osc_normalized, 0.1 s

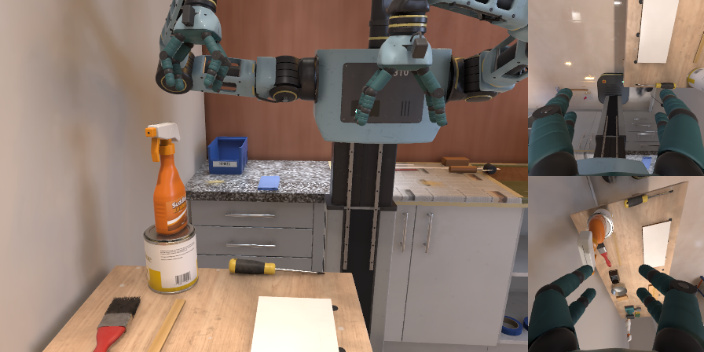R 362 -404 423, 30 -7 -95, 22 98 0, 60, tips 19 -38 131, 19 38 131, -19 38 131, -19 -38 131. L 410 -33 368, 0 0 -100, 0 -100 0, 112, tips 19 66 131, 19 -66 131, -19 -66 131, -19 66 131. Camera 1131 -216 470, -96 -7 -28, -7 100 0

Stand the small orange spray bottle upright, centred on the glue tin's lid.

done
